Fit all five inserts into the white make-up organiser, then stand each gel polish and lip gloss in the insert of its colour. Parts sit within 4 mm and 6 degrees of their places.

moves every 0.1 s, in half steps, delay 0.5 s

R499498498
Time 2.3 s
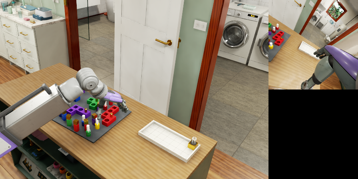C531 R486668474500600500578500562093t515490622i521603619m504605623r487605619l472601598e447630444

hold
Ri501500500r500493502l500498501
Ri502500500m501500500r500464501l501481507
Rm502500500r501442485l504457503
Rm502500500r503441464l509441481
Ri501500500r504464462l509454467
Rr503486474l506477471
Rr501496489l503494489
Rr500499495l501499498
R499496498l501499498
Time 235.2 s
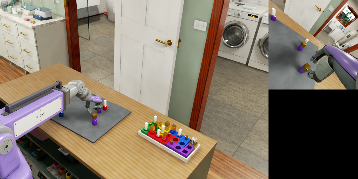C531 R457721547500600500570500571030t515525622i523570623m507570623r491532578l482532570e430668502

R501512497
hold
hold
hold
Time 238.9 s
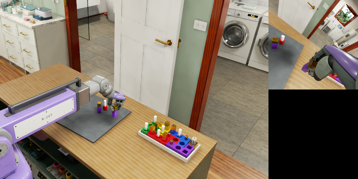C531 R493708535499600500570500571017t515531622i524563623m506563623r492528565l483531556e462657493

R603498460
R603498460500498500500
R603498460
R603498460
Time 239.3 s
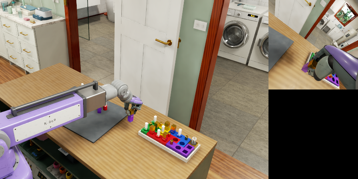C531 R514708527500600500569500573017t515531622i524563623m506563623r492528565l483531556e482657487

R600498460499498498500
R602498461
R602498461
R602500461502498499500
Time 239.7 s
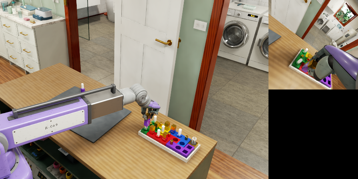C531 R536708519499600500568500573017t515531622i524563623m506563623r492528565l483531556e502657481

R602502458
R597506462
R588508466
R566510473499498498500
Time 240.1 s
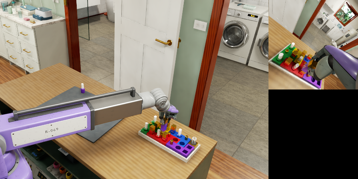C531 R558708511499600500567501574017t515531622i524563623m506563623r492528565l483531556e522657476

R541512482
R517510493t500515495r500501498
R505504497
hold
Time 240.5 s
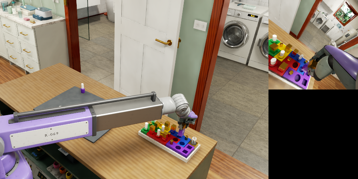C531 R579710503499600500566500575017t515531622i524563623m506563623r492528565l483531556e542659470

hold
hold
hold
hold
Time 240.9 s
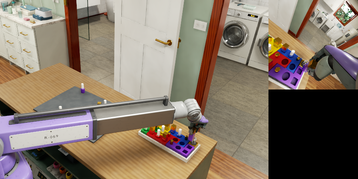C531 R587712501500600500565500576017t515531622i524563623m506563623r492529564l483531556e548661468

R497498499
hold
hold
R497496499
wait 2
R497510499501498497500
R496524498501496494500
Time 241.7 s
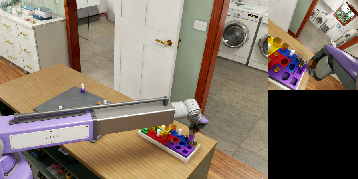C531 R587712501500600500566500576017t514531622i524563623m506563623r492529564l483531556e548661468

R496540498
R496550498
R497550499499500498500
R499540498
R499532498
R499528498
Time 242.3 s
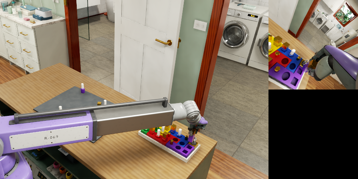C531 R587716501502600500564499577017t514531622i524563623m506563623r492529564l483531556e547665468

R499524498
R499520498
hold
hold
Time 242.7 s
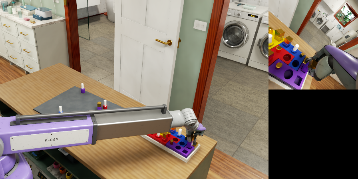C531 R586726501503600500564498577017t514531622i524563623m506563623r492529564l483531556e547674468

R497498499
hold
hold
Rt501507498i499496499m500495498r500500499
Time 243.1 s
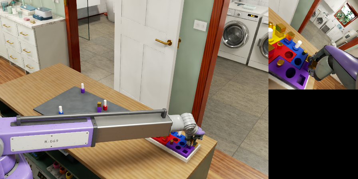C531 R587731500503600500564498577017t514531622i524563623m506563623r492529564l483531556e547678468

Rt501500500i500501500m501500500r500500501l500500501
Rt500499500m500501500r499500500l499500500
Ri500501500r500500499l500500499
Ri500501500m499501500r500500499l501500500
Rt500499500i500501500m500502500r500500501l501500501
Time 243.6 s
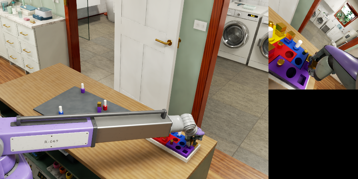C531 R586731501503600500564498577017t514531622i524563623m506563623r492529564l483531556e547678468

Rt500495500i500505500m500506500l500500502
Rt500495500m500508500r500501505l500500508
Rt500497500i500503500m500508500r500501506l500500505
R500498500m501508500l500500506
R500490500m501508501r499501503
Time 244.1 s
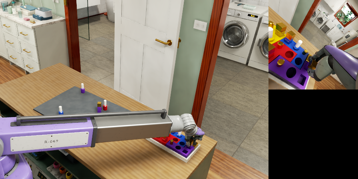C531 R586731501503600500564498577021t514529622i524565623m506565623r492529564l483531556e546678468

R501478502m501508501r499501503l500500506
R497462502t501501500m501507502r500501503
R494452502m501504501r500501503l500500504
R481454511500502500500m500498501r500500502l500501502
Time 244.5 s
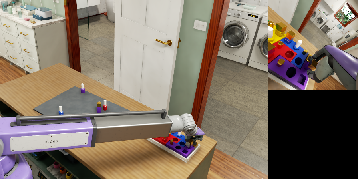C531 R586731500503600500564498577029t514525622i524570623m506567622r492530570l482531562e546678468

R460468527500506500500m499495500r500500502l500501502
R438484544501512502500
R421494555501514502500r500500501l500501502
R411496561500516500500
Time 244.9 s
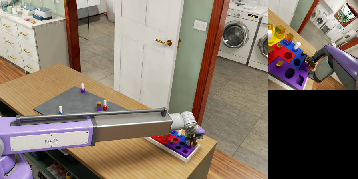C531 R586726501503600500564498577033t515525622i524570623m507575623r492531575l482531567e546672469

R411498561500516500500m500499500
R411498561502514499500
R411498562501514502500
R411498562501516502500
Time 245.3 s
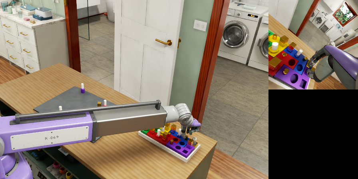C531 R577720508502600500569499573030t515525622i524570623m506571623r492531577l482532569e534668476

R411498562501516502500
R411498562500514500500
R411498562500514500500
R411498562501516502500
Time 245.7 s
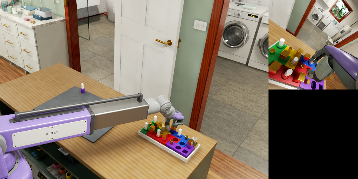C531 R558720521503600500576498565030t515525622i524570623m506570623r492531578l481532570e515668489

R411498562501516502500
R414498562501516502500l501500500
R412498563501516502500
R411496562501514502500
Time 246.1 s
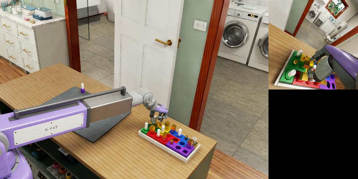C531 R540721534502600500583498556030t515525622i524570623m506570623r492531578l481532570e496668501

R413498560501514502500
R413498560501516502500
R411498562500516500500
R413496560500514500500
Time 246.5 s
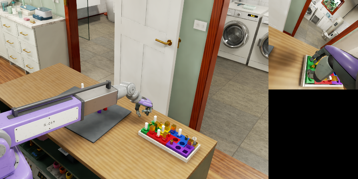C531 R522721548502600500589499545029t515525622i524570623m506570623r492531578l482532570e479668515

R411498562501514502500
R413498560501516502500
R414498562501516502500
R417498560501514502500
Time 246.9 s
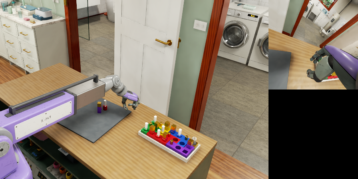C531 R503721561501600500594499535029t515525622i524570623m506570623r492531578l482532570e462668528

R425498553501512502500
R442498539499510503500
R460498527498506501500
R478498514500504500500
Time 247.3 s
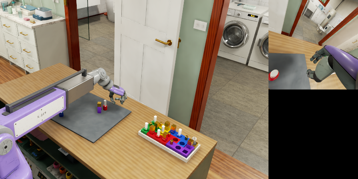C531 R485721574501600500597499524029t515525622i524570623m506570623r492531578l482532570e446668543

hold
hold
hold
hold
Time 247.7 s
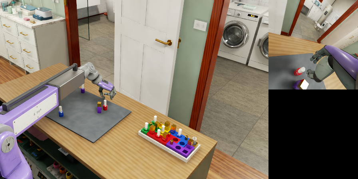C531 R470721585500600500599500516029t515525622i524570623m506570623r492531578l482532570e435668553

hold
hold
R501498494
hold
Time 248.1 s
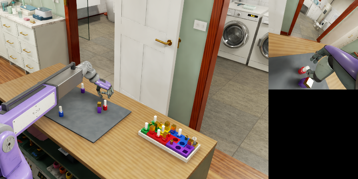C531 R469721586500600500599500515029t515525622i524570623m506570623r492531578l482532570e434668554

R501498497
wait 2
R499510498
R498526497
R498540497
R499544498501498502500
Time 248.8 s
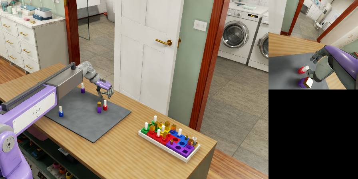C531 R469721586500600500599500515029t515525622i524570623m506570623r492531578l482532570e434668554

R499538498
R501526497
R501512497
hold
